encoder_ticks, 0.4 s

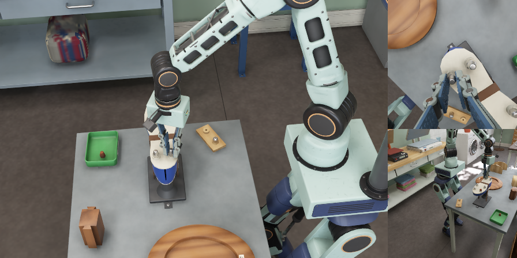R joints 39 16 37 117 -12 50 117, 432 -45 220, 1 0 -100, 93 -38 1, 15. Torso joints 382. Base. Camera 447 863 1267, -6 -68 -73, -99 10 -2
2493,2227,2471,3383,1906,2621,3381,15,382,0,0,2048

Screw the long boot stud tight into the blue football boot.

2493,2226,2471,3382,1907,2623,3377,26,382,0,0,2048
